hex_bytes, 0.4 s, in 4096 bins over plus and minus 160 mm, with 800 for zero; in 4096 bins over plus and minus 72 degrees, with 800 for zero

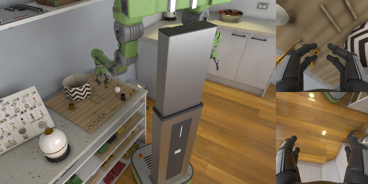R 553 796 1359, 0 100 0, -94 0 34, 126, tips 18 -74 147, 18 74 147, -18 74 147, -18 -74 147. L -318 885 1289, 0 100 -1, -98 0 -20, 26, tips 18 21 147, 18 -21 146, -18 -21 146, -18 21 146. Base. Camera 1734, -2 61 79, 100 3 0

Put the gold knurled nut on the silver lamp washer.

8008008008008008000008008008008008008008008008008008008006336F198D800802896CAD800800800800800800800800800800800800800800800
